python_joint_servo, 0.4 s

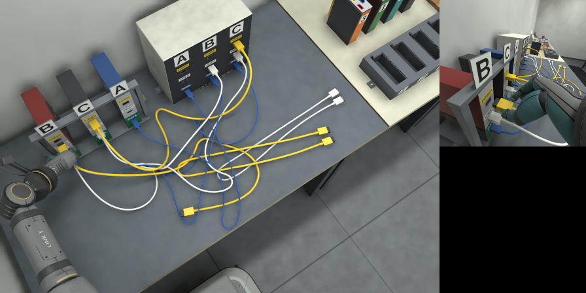R joints 122 -53 113 63 1 64 121, 632 94 150, 63 -3 -78, -6 -100 -1, 6, tips 13 27 104, 13 54 105, 5 38 53. Torso joints 443. Base. Camera 90 -28 1127, 32 -21 -92, -55 -84 0
arm.servo_j([2.134, -0.927, 1.978, 1.103, 0.020, 1.115, 2.119])
arm.gripper.move(0.006)
arm.move_thumb(0.013, 0.027, 0.104)
arm.move_index(0.013, 0.054, 0.105)
arm.move_middle(0.005, 0.038, 0.053)
torso.move(0.443)
base.move(0.000, 0.000, 0.000)

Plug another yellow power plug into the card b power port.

arm.servo_j([2.231, -0.969, 2.016, 0.958, 0.050, 1.195, 2.081])
arm.gripper.move(0.000)
arm.move_thumb(0.018, 0.054, 0.092)
arm.move_index(0.018, 0.026, 0.092)
